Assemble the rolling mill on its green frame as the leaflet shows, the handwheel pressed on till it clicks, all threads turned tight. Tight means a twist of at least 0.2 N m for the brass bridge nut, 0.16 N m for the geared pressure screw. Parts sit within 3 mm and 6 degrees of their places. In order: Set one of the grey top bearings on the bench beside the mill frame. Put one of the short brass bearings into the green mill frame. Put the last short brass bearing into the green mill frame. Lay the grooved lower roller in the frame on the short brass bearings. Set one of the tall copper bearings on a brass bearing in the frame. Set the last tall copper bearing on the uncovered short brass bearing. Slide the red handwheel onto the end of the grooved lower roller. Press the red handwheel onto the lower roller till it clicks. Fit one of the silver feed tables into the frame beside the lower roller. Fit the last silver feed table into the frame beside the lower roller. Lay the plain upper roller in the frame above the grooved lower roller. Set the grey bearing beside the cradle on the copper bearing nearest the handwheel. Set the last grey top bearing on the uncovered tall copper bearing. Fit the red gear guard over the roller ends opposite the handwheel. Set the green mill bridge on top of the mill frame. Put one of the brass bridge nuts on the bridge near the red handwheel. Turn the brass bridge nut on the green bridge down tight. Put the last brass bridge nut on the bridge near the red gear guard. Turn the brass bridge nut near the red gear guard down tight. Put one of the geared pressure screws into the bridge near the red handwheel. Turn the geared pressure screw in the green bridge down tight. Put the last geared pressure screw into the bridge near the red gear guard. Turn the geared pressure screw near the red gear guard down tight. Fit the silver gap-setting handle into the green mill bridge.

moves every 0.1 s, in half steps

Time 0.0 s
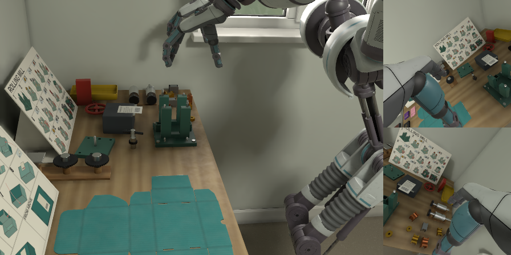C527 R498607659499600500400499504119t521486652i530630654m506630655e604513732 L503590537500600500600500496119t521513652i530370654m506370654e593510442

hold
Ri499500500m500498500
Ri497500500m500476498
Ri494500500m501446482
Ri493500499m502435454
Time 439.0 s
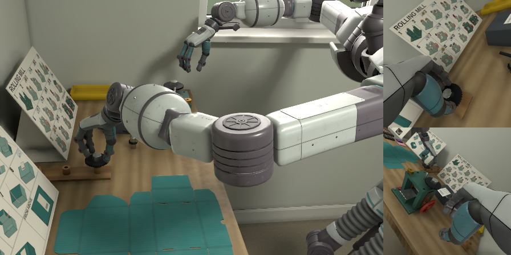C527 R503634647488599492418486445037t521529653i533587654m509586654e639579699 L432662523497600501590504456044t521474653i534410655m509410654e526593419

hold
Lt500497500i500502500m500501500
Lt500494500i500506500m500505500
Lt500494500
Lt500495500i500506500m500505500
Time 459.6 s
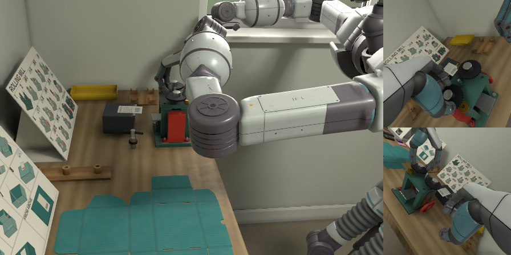C527 R503634647488599492418486445037t521529653i533587654m509586654e639578699 L490631582501600502592500462044t521474653i533410654m509410654e515601457

L506502498t500494499i500502500m500502500
Lt500501500i500499500m500499500
Lt500499500i500502500m500502500
Lt500497500i500504500m500504500
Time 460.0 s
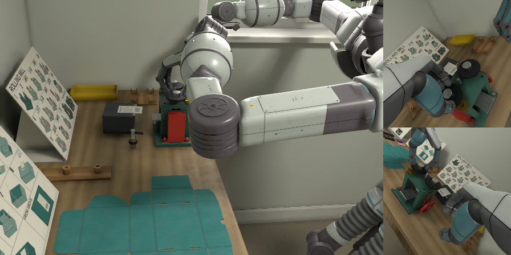C527 R504634647488599492418486445037t521529653i533587654m509586654e639578699 L490632582501600502592500462039t521472653i533412654m509412654e515602457

Lt500496500
Lt500496500i500504500m500504500
Li500504500m500504500
Lt500497500i500504500m500504500
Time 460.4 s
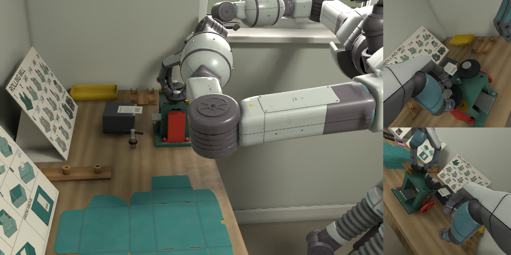C527 R504634648488599492418486445037t521529653i533587654m509586654e639578699 L490632582501600502592500462028t522467653i533418654m509418654e515602457

Lt500497500i500504500m500504500
Lt500497500i500504500m500504500
Lt500497500i500504500m500499500
Lt500497500i500499500
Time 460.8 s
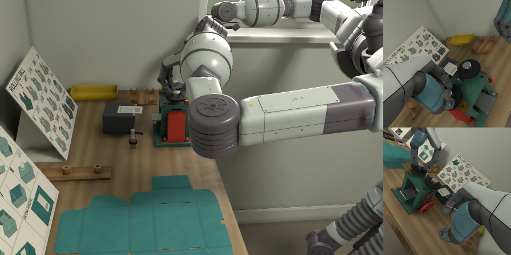C527 R503634648488599492418486445037t521529653i533587654m509586654e639578699 L490632582501600502592500462022t522464653i534422655m509420654e515602457

Lt500494499i500503499m500504499
Lt501486496i499508498m500509498
L500500500500506500500
L500500500500526500500t501484495i498509497m500508497
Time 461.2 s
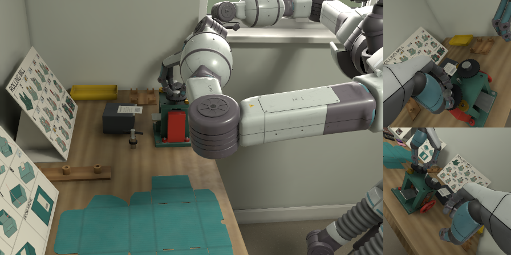C527 R503634648488599492418486445037t521529653i533587654m509586654e639578699 L490632582501600501591500458019t522461653i534423655m509422654e515602457

L502500499500546500500t502481494i498510497m500509496
L502500499500554500500t501480494i498511497m500510496e507500462
L500500500502548499500t500479493i499512496
L501500502502528499500t499476491i498514495m499511495
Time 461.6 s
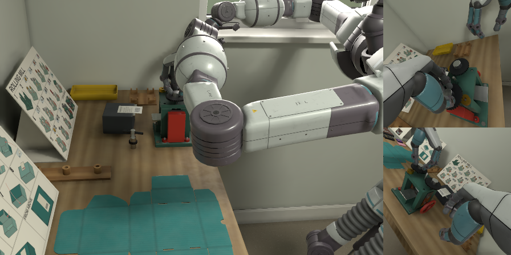C527 R503634647488599492418486445037t521529653i533587654m509586654e639578699 L490632581500600501571500429017t526461653i534423655m509424654e516602450

Lt498473490i498516495m499512495
Lt498472489i498516494m500512494
hold
L501500502502510499500t498473489
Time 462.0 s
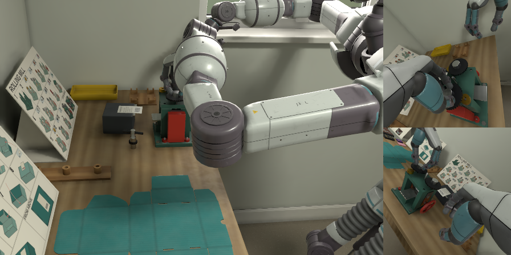C527 R503634647488599492418486445037t521529653i533587654m509586654e639578699 L490632581500600501569500428017t525460652i534423654m508424654e517602449

L503500503500534500500
L504500502500546500500
L504500502502532499500t496473490i497515495
hold
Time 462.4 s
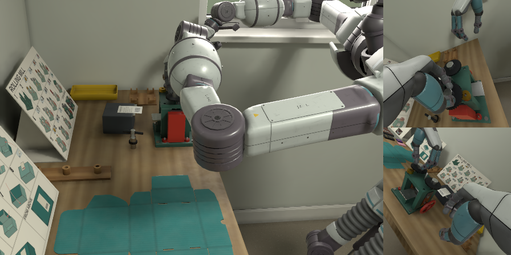C527 R503634647488599492418486445037t521529653i533587654m509586654e639579699 L490632581500600501550501414017t526460652i534423654m508424654e517603447

hold
L503500503499528498500
L501500502499552498500e500498500
L501500502502538499500
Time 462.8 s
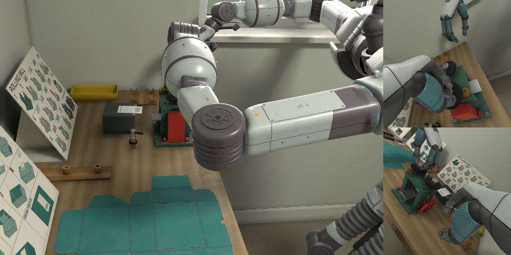C527 R503634647488599492418486445037t521529653i533587654m509586654e639578699 L490632581500600500530500405016t529460652i534422655m508425653e517603447

Lt491474490i497517494m500511495
hold
Lt489474489m500510495
L504498502t493480493i498513496m501507497
Lt497493498i499504499m501502499
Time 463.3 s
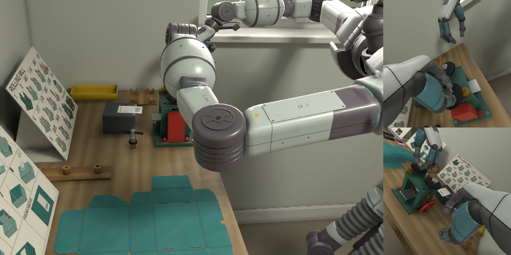C527 R503634647488599492418486445037t521529653i533587654m509586654e639578699 L490632581500600501529501404016t529459652i534422655m507426653e517603447

L504498502499504498500t500501500i500499500m500499500
hold
Lt499501500m500499500
Li500499500m500499500
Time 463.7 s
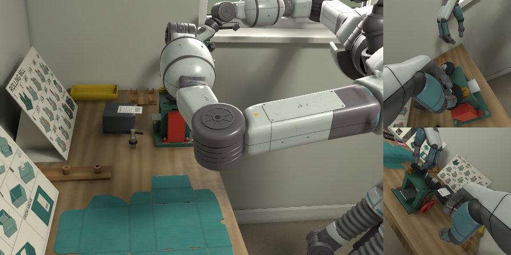C527 R503634648488599492418486445037t521529653i533587654m509586654e639578699 L490632581501600500527500404020t529462653i534421655m507423654e517603447

Lt500502500i500497500m500498500
Lt498507500i500494500m501492500
Lt495510501i500494500m502489500
Lt494507501
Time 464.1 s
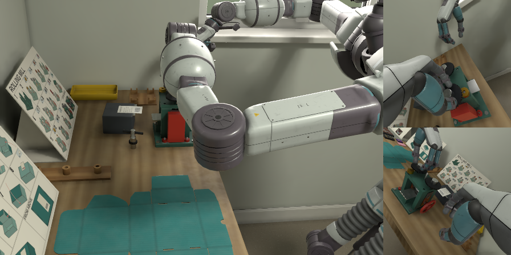C527 R504634647488599492418486445037t521529653i533587654m509586654e639578699 L490631581501600500527500404033t527468653i534415655m508415654e517603447

Lt495503500i500498500m501497500
hold
Lt498500500
L500498500
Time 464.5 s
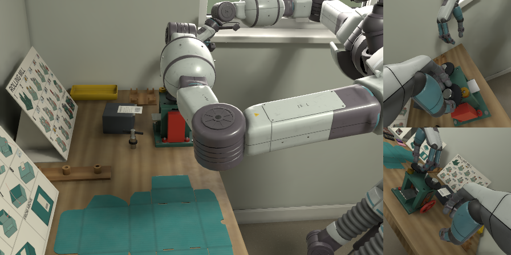C527 R503634647488599492418486445037t521529653i533587654m509586654e639578699 L490632581501600500527500404038t522471653i534413655m509412654e517603447

hold
hold
hold
L500484500
L496468498t500498500i500502500
